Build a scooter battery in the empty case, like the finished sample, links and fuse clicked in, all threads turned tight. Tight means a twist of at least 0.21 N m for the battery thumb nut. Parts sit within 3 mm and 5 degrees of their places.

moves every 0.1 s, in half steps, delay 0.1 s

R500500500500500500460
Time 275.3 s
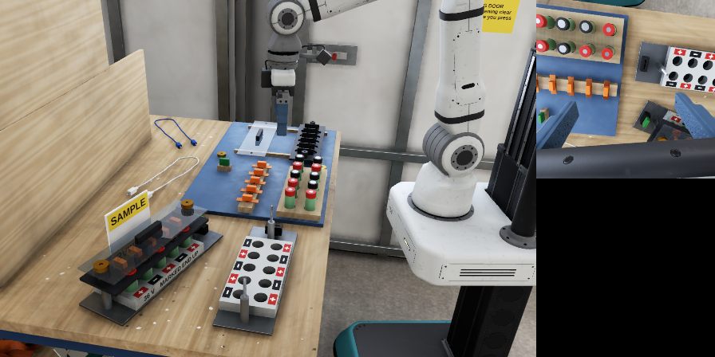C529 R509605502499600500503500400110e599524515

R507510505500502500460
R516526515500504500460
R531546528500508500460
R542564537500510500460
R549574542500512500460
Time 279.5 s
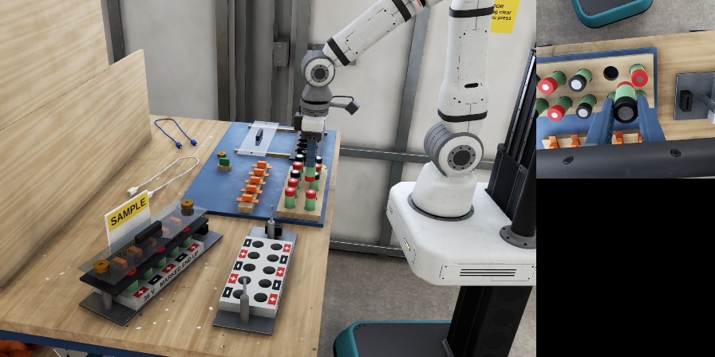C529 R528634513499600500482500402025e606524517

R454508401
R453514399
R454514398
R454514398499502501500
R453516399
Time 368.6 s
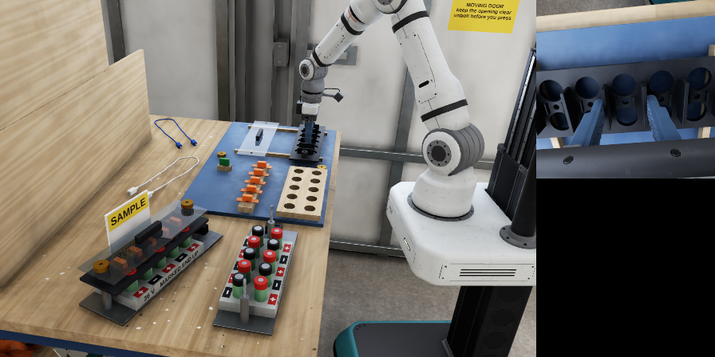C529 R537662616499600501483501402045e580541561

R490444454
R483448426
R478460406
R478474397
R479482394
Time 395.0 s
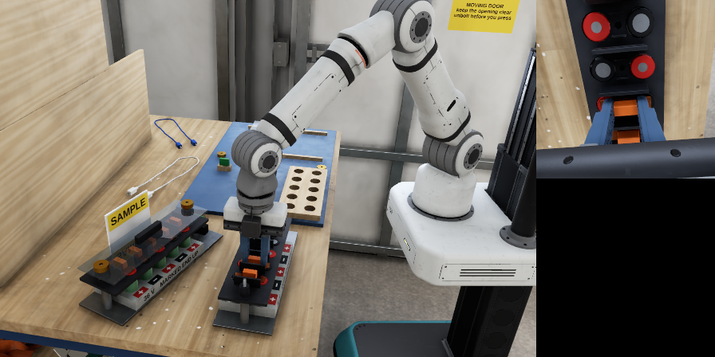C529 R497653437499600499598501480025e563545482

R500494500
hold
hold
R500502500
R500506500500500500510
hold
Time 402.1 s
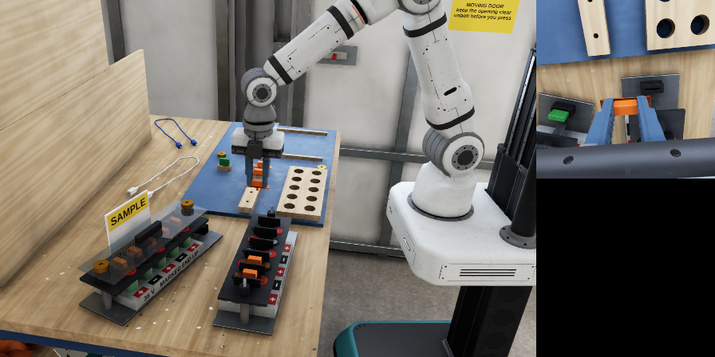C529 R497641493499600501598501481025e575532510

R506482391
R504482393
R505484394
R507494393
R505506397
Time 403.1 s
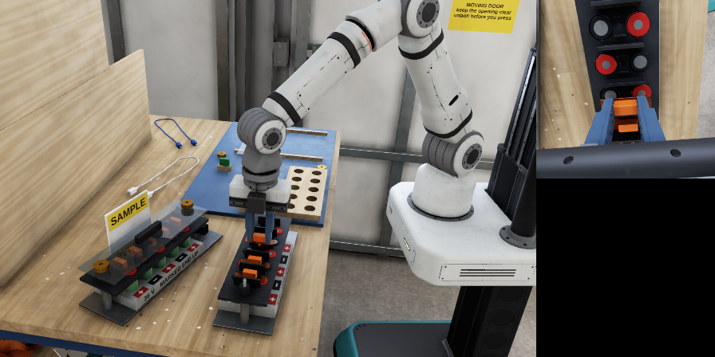C529 R499647447499600500598501480025e568539489

hold
hold
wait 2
R500506503
R500514503
R499518501
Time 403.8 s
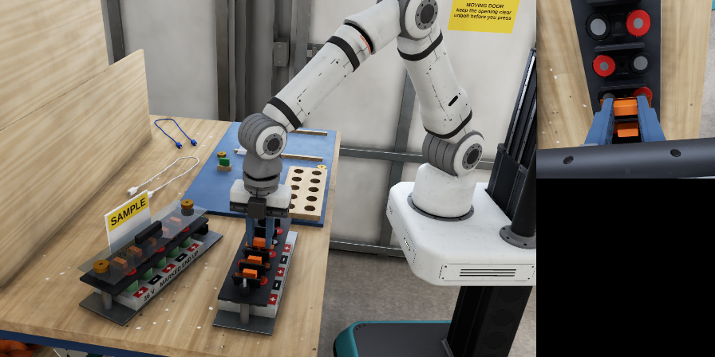C529 R499649447499600500598501480025e567540488

R499516499
hold
hold
hold
R500510500
R500518500
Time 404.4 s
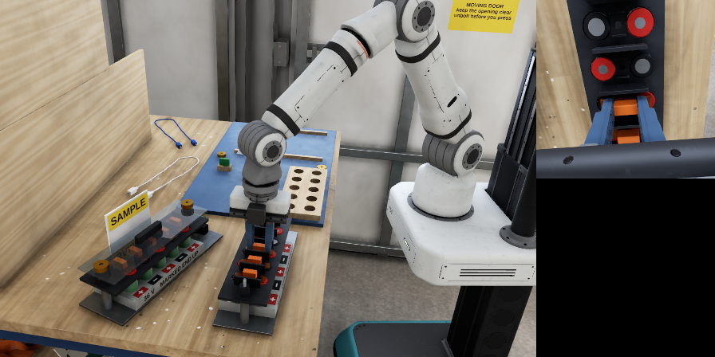C529 R499652447499600500598501480025e566541487

R500524500
R500530500
R500530500
hold
hold
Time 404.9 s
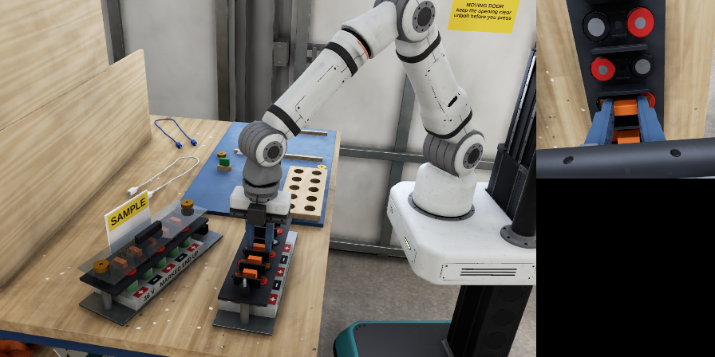C529 R499652447498600499598501480025e565542487

hold
R500520500
R500510500
R500502500
R500494500
hold
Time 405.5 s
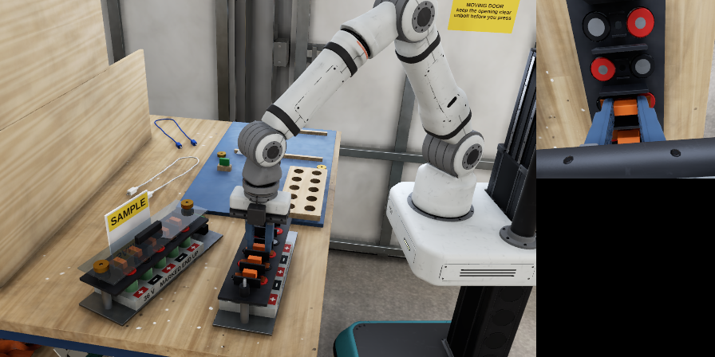C529 R499652447499600500598501480025e566541487

hold
hold
R500500500
R500504500500500500510
hold
hold
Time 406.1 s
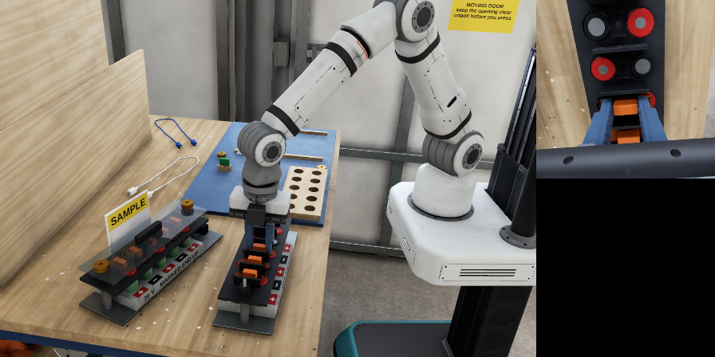C529 R499652447499600500598501480032e566541487

hold
hold
hold
R501478501
R501456510500500500509
R500438533
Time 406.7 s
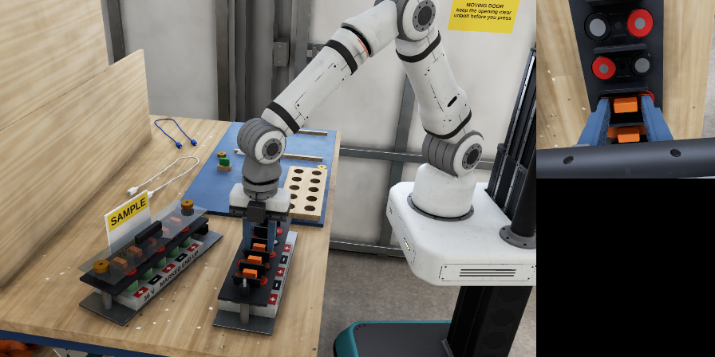C529 R499649448499600500598501480035e566541488

R499438558
R500458582
R498484598500498500500
R497502603
R497508603
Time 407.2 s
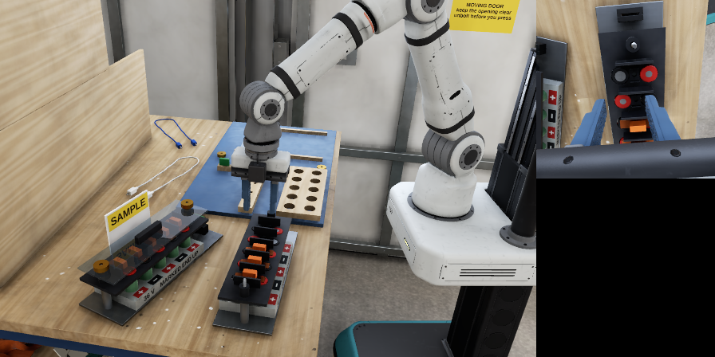C529 R498639467499600499598501481044e573534498

R499510605
R499510605
R497508603
R497508603
R497510603
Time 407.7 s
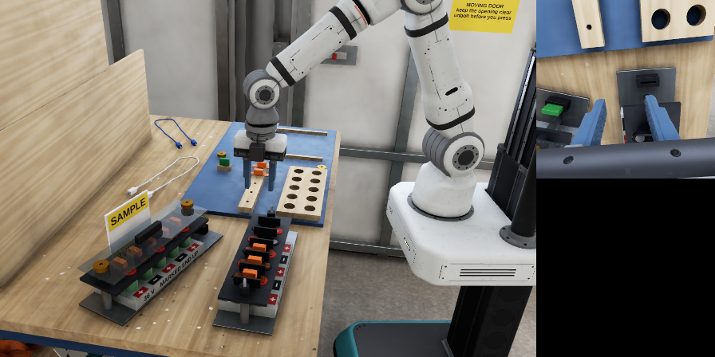C529 R498641495499600499598501481044e575532509

R497510603501498499500
R497508603
R499508605
R499510605
R497510603
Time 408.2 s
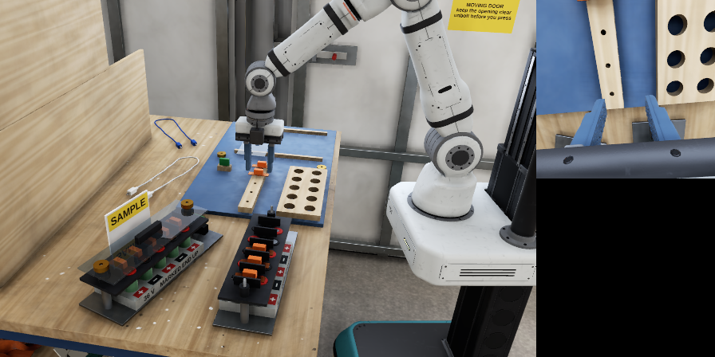C529 R497644524499600500598500482044e574532518

R496510602
R498514600
R498524589
R499536572
R498536545
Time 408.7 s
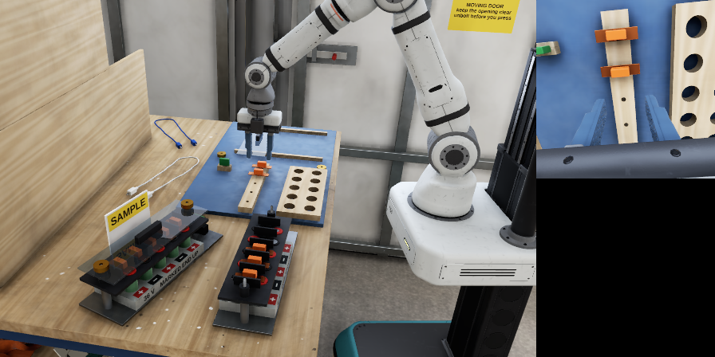C529 R497649550499600500598501482044e570534529

R498530521
R500518506
hold
hold
hold
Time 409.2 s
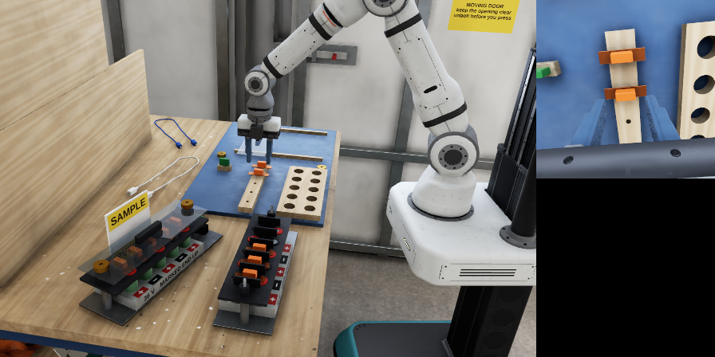C529 R496654554499600500598501482044e566537532

hold
R500518500
R500538500
R500544500500498500500
R500536500
R501520499
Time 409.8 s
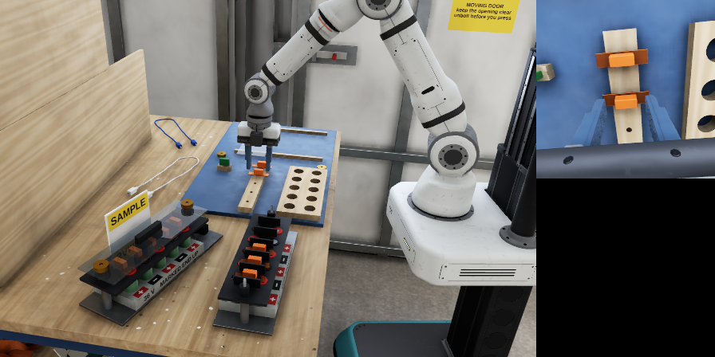C529 R496661554499600500598501483044e563539533

hold
hold
R500498500500500500460
R500500500500500500460
R500500500500500500460
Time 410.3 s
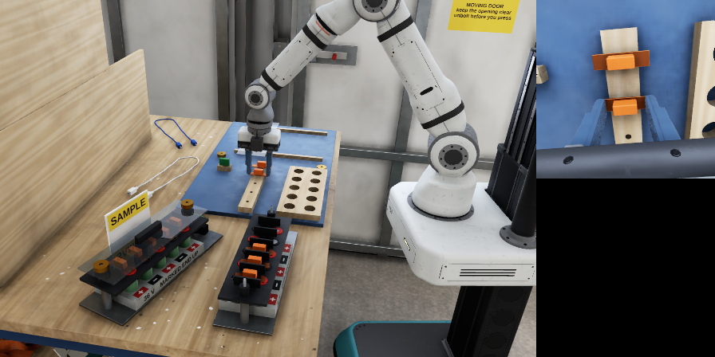C529 R496663554499600501599501483044e562540534

R500498500500500500460
hold
hold
R500500500
hold
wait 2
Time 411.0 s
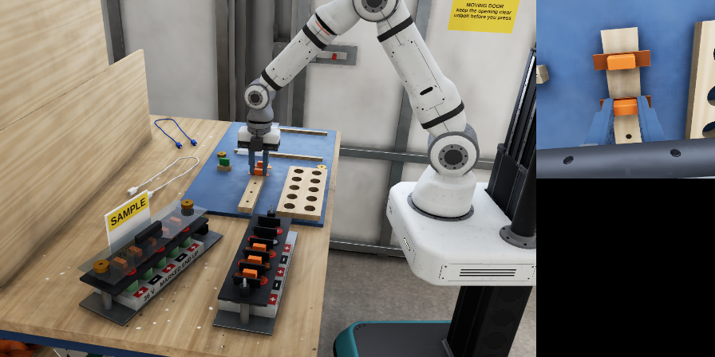C529 R496663554499600501599501483025e562540534

hold
R502476496
R502452487
R503436465
R502436438
R503450415500502500500
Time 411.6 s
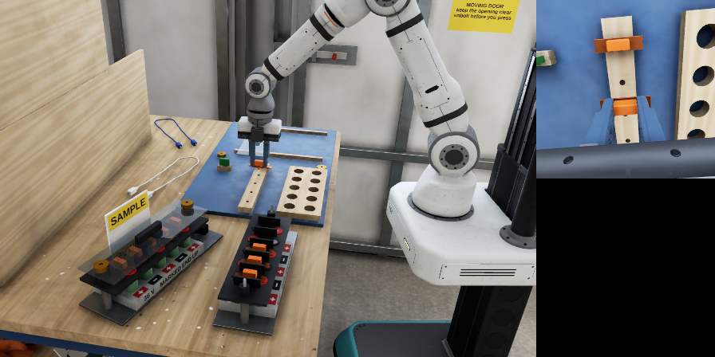C529 R497653549499600501599501483025e567537531

R505466400
R505476394
R506480391
R506480391
R506482391
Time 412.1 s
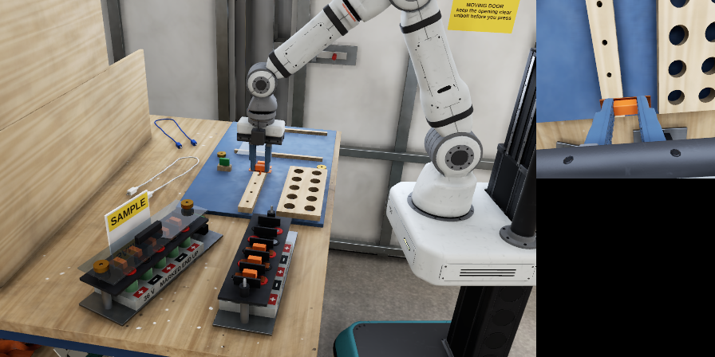C529 R498645521499600501598501482025e574532519

R504482393497502500500
R504480393
R506480391
R506480391
R504480393
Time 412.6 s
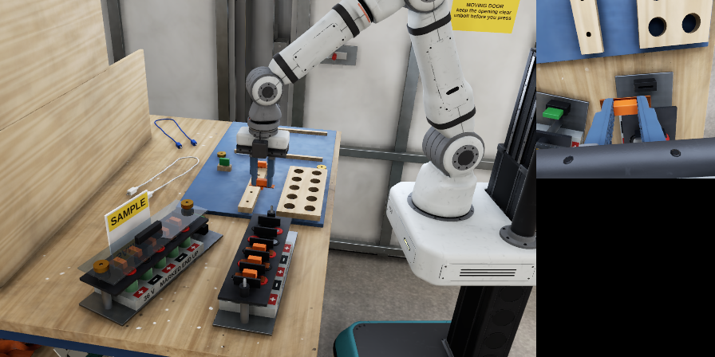C529 R499639492499600500598501481025e577531510

R504482393
R506490391
R505504397500502500500
R505532417
R502556443
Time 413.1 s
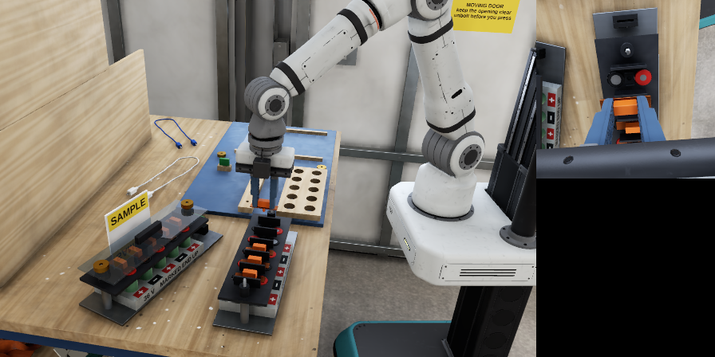C529 R501638463499600500598501480025e576533499

R500556470497500500500
R500542489
R501520499
R501506501
hold
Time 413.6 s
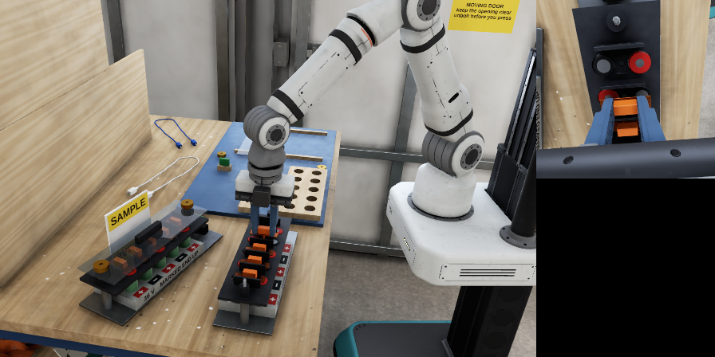C529 R501648457499600499598501480025e570537493

hold
R499506501
R499514501
R499518501
R500516500
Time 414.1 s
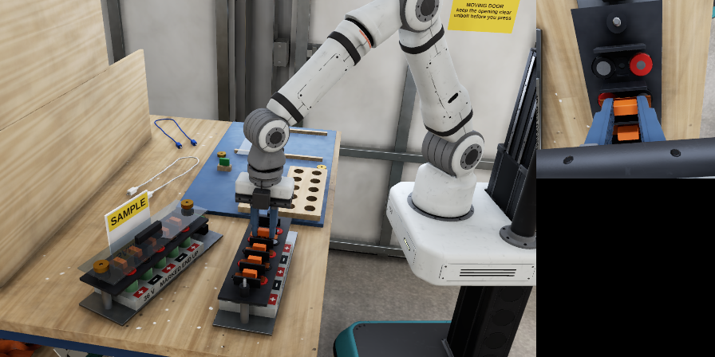C529 R501650458499600499598501480025e569538493

R500510500
hold
hold
R500508500
R500516500
R500524500
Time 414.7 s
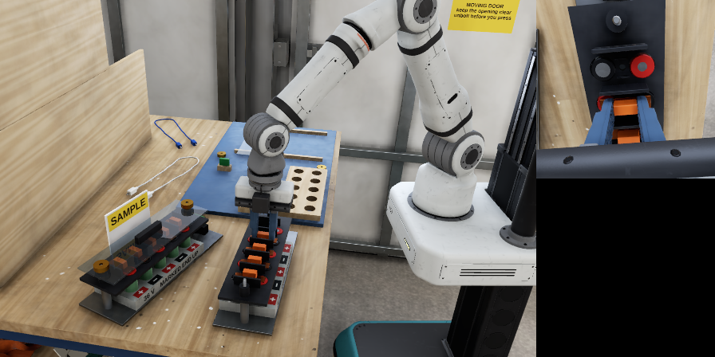C529 R501652458499600499598501480025e568538493

R500528500
R501528501
R501530501
hold
R501528501
R501520501
R501510501
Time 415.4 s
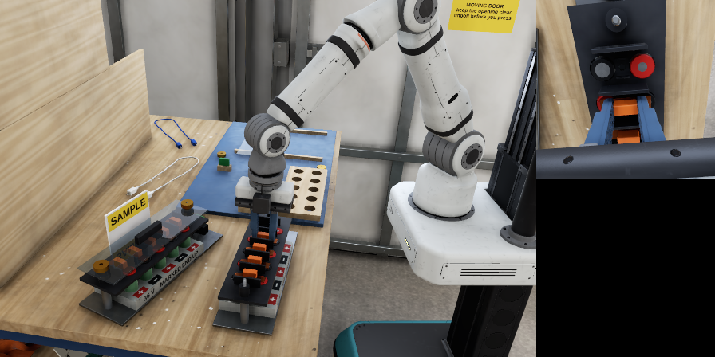C529 R501653458498600499598501480025e568538493

R501502501
R501494501
hold
R500494500
hold
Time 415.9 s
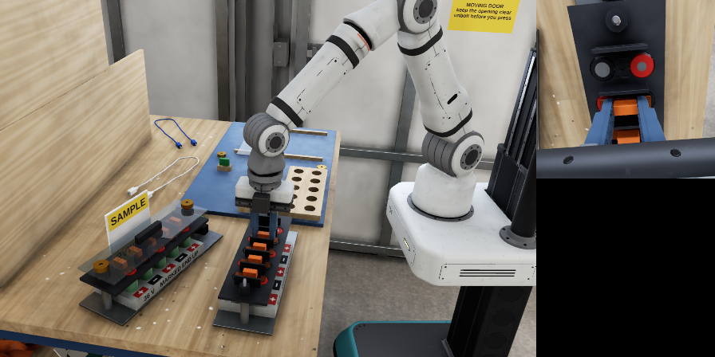C529 R501652458499600500598501480025e568538493

hold
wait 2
R500502500
R500504500500500500510
R501504501
hold
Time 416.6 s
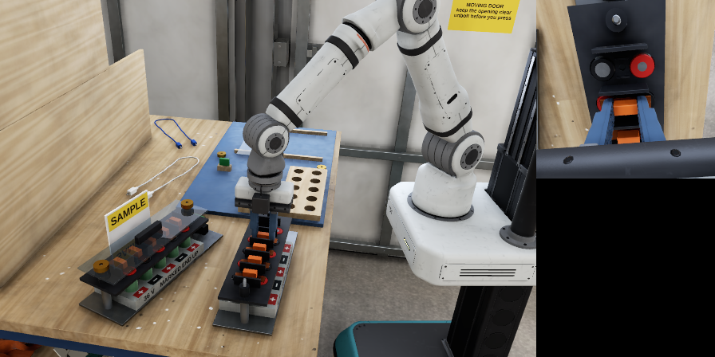C529 R501653458499600500598501480025e568538493

R500500500
hold
hold
hold
R500478503
R501456510500500500509
